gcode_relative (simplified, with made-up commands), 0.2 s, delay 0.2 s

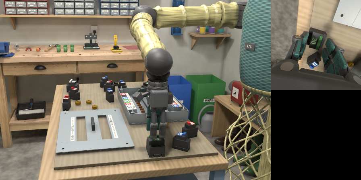R 703 199 104, 0 0 -100, -17 -99 0, 48. Base. Camera 1054 1020 528, -30 -90 -31, -95 31 2

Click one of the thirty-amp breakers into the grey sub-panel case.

G91 G1 X-0.4 Y-0.6 Z-11.6
